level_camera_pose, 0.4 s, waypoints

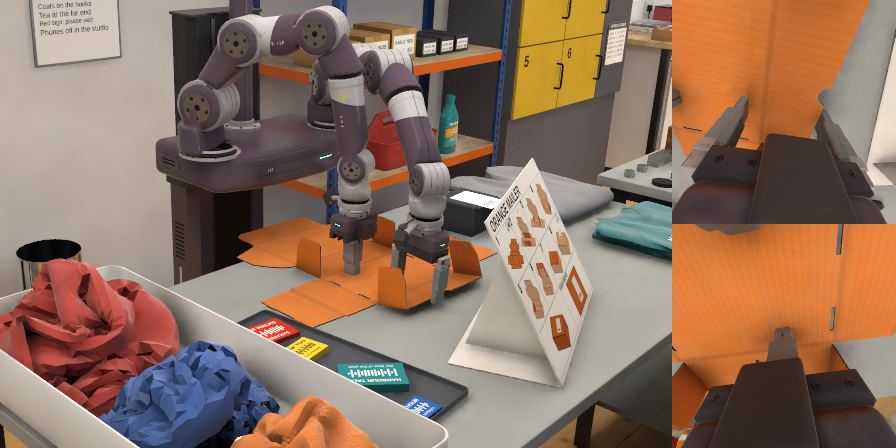R 55 716 1691, 0 100 0, -69 0 -72, 0. L 181 705 1582, -4 100 5, 69 6 -72, 94. Base. Camera 731, 1 34 94, 100 -3 0
R514679673500600500431500428000 L545676645496600505569506428094 B500500500

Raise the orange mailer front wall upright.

R514681673500600500431500427005 L543670648496600506570507429094
